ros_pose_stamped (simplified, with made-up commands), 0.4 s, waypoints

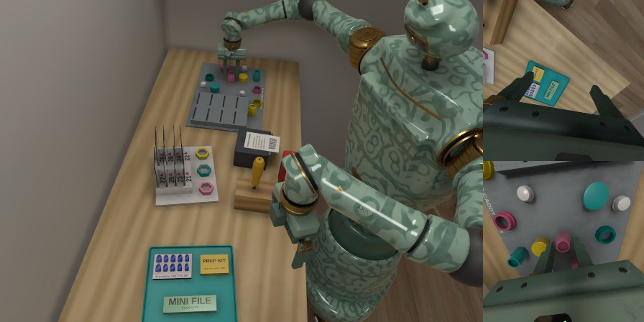R 361 -661 53, -2 1 -100, 97 -25 -2, 36. L 521 245 277, 0 0 -100, 0 100 0, 110. Base. Camera 788 605 955, -26 -63 -73, -95 30 8
right_pose: {position: {x: 0.3608, y: -0.6608, z: 0.0533}, orientation: {x: -0.791, y: -0.611, z: 0.004, w: 0.011}}
right_gripper: {position: 0.0361}
left_pose: {position: {x: 0.5212, y: 0.2447, z: 0.2774}, orientation: {x: 0.000, y: -1.000, z: 0.000, w: 0.000}}
left_gripper: {position: 0.1100}
base: {forward: 0.0000, left: 0.0000, turn_left: 0.000}

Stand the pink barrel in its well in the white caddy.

right_pose: {position: {x: 0.3611, y: -0.6606, z: 0.0402}, orientation: {x: -0.791, y: -0.611, z: 0.003, w: 0.010}}
left_pose: {position: {x: 0.5214, y: 0.2449, z: 0.2773}, orientation: {x: 0.000, y: -1.000, z: 0.000, w: 0.000}}
